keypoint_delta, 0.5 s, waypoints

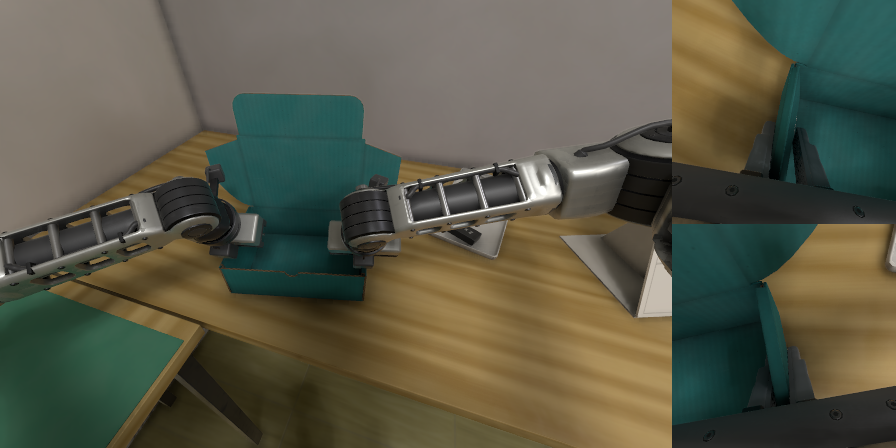R 51 395 352, 6 85 52, 100 -2 -8, 10. L -174 385 368, 3 84 54, 100 1 -8, 21. Base. Head -4 43. Camera 1241, 0 68 73, 100 0 0

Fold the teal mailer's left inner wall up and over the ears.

R499502502504500500495500500 L500502502495499500504499499 B500500500
